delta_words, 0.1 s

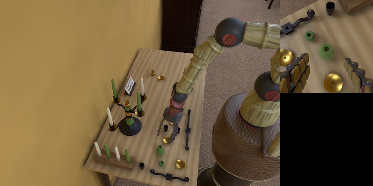R 92 1050 704, -27 91 -31, -75 0 67, 69. Base. Camera 1177, -4 70 71, 100 5 0

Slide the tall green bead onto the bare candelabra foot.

R left 10 down 6 near 13 tipnear 1 ccw 2 tipleft 1 B500500500
